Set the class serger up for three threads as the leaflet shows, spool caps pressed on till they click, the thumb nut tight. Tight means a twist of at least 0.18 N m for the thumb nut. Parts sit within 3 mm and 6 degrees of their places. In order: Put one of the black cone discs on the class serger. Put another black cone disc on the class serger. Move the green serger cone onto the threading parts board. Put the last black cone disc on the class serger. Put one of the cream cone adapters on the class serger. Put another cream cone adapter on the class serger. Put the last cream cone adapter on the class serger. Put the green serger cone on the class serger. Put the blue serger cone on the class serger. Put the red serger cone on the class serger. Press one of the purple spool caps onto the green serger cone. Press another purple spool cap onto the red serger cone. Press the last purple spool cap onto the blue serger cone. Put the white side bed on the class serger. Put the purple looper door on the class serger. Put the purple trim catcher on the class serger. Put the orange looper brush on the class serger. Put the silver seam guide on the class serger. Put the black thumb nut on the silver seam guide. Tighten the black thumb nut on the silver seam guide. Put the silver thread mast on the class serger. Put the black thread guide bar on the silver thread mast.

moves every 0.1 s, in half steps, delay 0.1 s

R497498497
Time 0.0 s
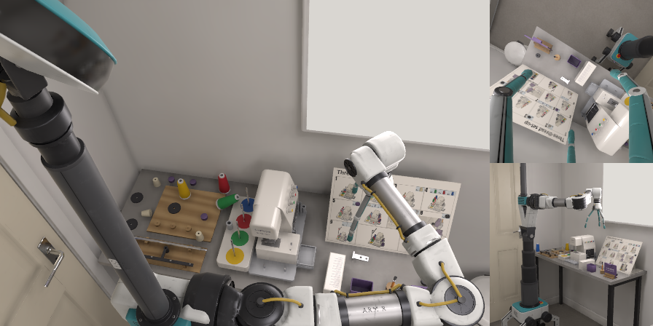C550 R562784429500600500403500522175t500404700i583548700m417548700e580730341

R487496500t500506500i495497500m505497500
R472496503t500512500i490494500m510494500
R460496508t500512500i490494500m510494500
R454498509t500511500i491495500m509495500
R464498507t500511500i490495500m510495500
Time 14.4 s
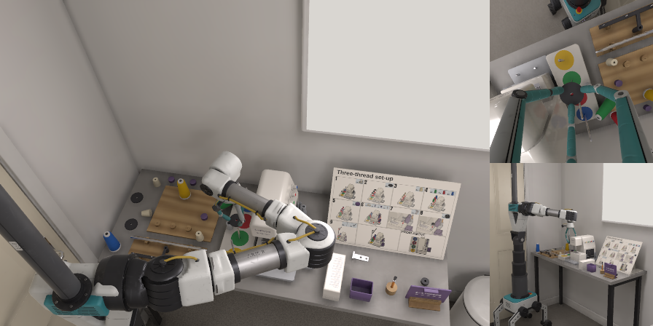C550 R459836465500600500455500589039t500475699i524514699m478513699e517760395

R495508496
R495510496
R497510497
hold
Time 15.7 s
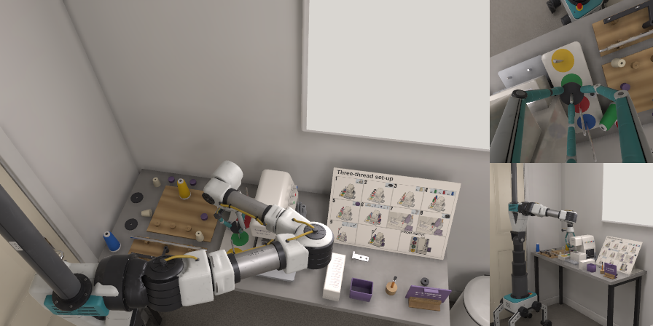C550 R459849465501600500455501590039t500475699i524514699m478513699e517763396

R498584499
R500566497503500500500
R497548497
R497534497
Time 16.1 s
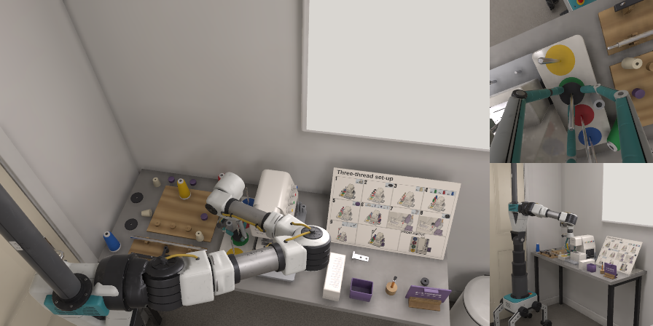C550 R459863465500600500455500589039t500475699i524514699m478513699e515769397

R497520497
hold
hold
hold
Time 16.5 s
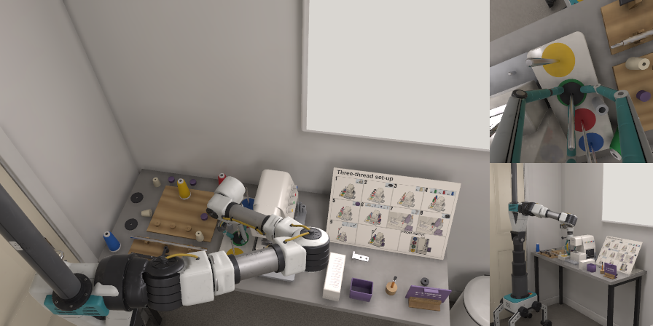C550 R459867465500600501455500589039t500475699i524514699m478513699e515770397

Ri484490495
R498496499t500507498i489493497m510494497
Rt500496500i499499499m499501499
Rt500489501i506504501m491505501
Rt500488501i508505501m489506501
hold
Rt500498500i503501500m497502500
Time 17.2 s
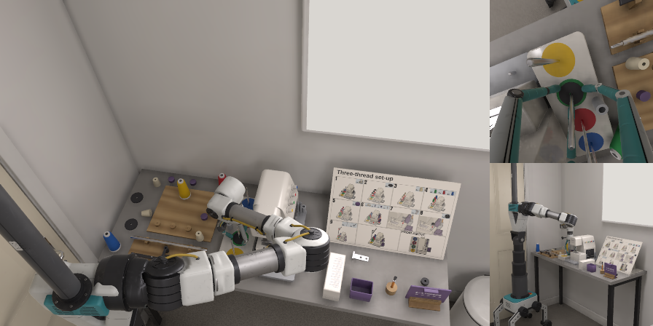C550 R459866465500600501455500589055t500465699i529517700m471517700e515770397

hold
R497484497i501500500
R497464497t500499500
R498434499
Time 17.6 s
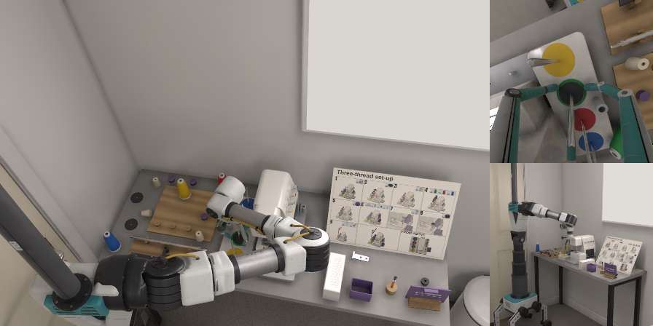C550 R459866465500600501455500590061t500463699i532518700m468518700e515770397

R498406499
R498394499
R497398497
R487420500
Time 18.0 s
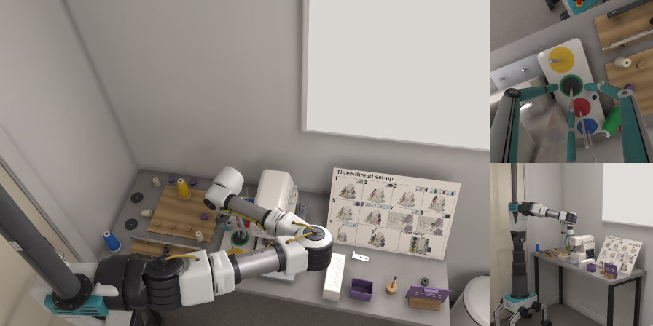C550 R459851465500600501455499590062t500462699i532518700m468518700e516766395

R469444506497498500500e495486522
R439464518497494500500e482498550
R406474530498490499500
R377480537500486500500
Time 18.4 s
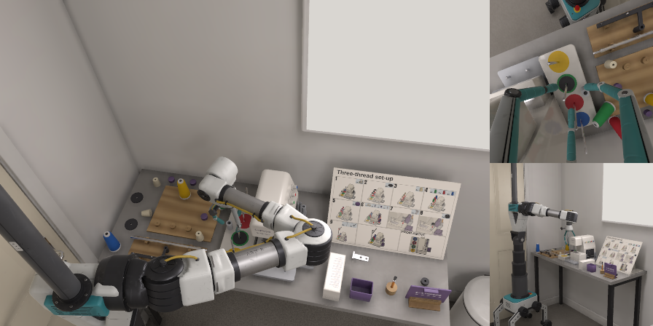C550 R453842467500600500454500589062t500462699i532518700m468518700e516763398

R356486541500484500500
R346494540500482500500
R342500539500480500500
R340508538500478500500
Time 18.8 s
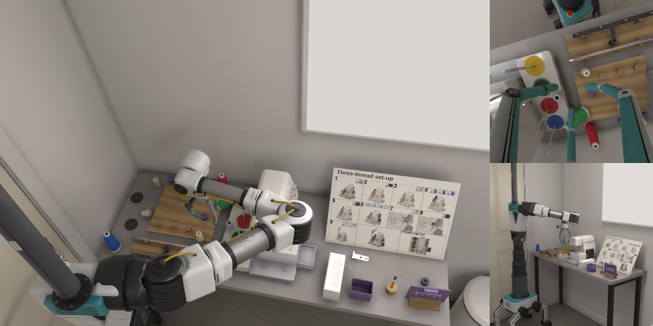C550 R430841474500600500446500584062t500462699i532518700m468518700e505768417

R342514536500478500500e394528605
R341522534502478501500
R343526532502476501500
R345534529502476501500
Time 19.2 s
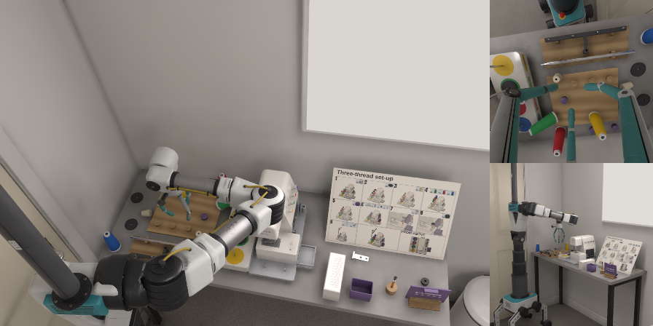C550 R405843480501600499436501577062t500462699i532518700m468518700e487774436

R345538529502476501500
R346544527502478501500
R348550526502478501500e366524551
R349556524502480501500
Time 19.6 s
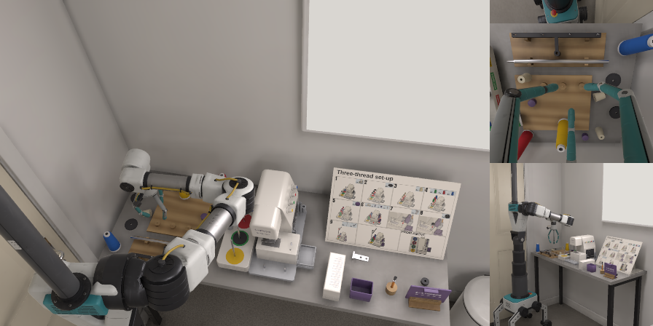C550 R379850486500600499426501567062t500462699i532518700m468518700e466779448

R353560525502480501500
R362566524502482501500
R379572523502484501500
R406572517503488503500
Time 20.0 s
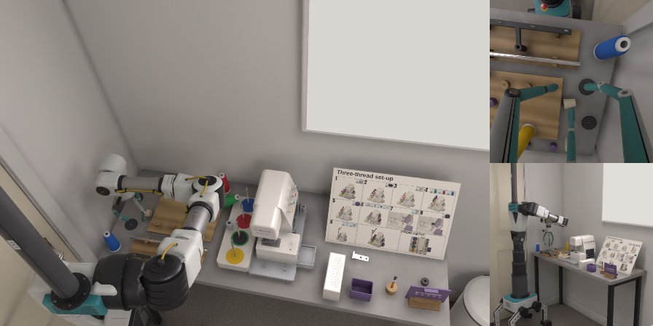C550 R355861490501600499419501559062t500462699i532518700m468519700e442783455

R443566510
R475548503
R492526501
R498510499
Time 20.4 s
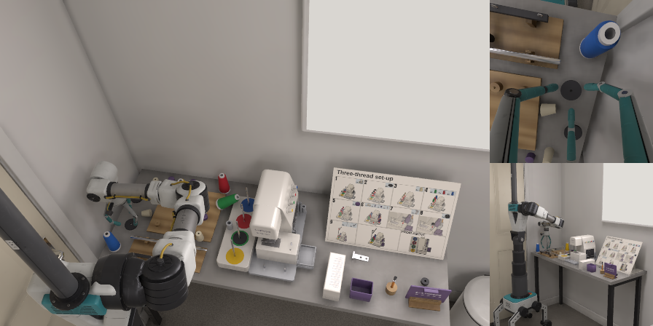C550 R346871492500600499417500555062t500462699i532518700m468519700e429788454

hold
hold
hold
R500512500501498498500
R499524502
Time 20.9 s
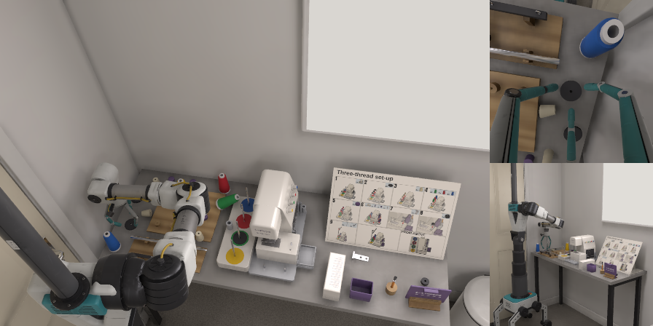C550 R346872492499600500417499555062t500462699i532518700m468519700e429789454

R500534500
R498532499
R498522499
R498512499
